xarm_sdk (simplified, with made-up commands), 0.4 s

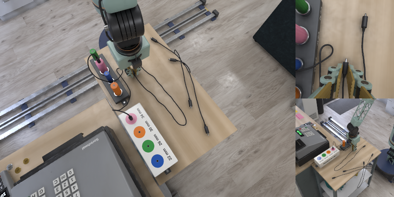R 670 -211 25, -13 1 -99, 5 100 0, 12. Camera 1031 -327 705, -30 14 -94, 54 84 -4
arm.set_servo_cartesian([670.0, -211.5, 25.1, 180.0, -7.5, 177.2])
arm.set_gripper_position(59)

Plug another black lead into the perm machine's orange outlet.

arm.set_servo_cartesian([690.3, -211.8, 80.1, 187.0, -4.8, 169.8])
arm.set_gripper_position(1)
